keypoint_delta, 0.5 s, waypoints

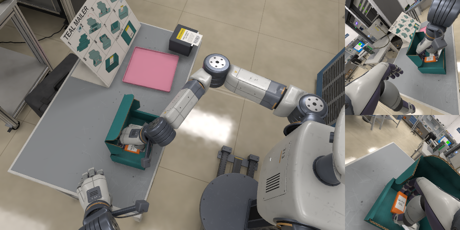R -88 907 309, 0 100 0, -96 0 26, 56, tips 15 9 125, 22 79 125, 4 80 125, -12 74 122, -28 76 109. L -147 769 126, -5 99 10, 40 11 -91, 86, tips 15 4 124, 21 -98 125, 4 -97 125, -12 -98 121, -28 -98 106. Base. Camera 994, 6 89 44, 100 -7 0

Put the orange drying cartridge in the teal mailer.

R501553499485500505514500497t501512500i500493499m500496499r500500500l500500500 L500500500498499503502500495t500500500i500500500m500500500r500499500l500501500
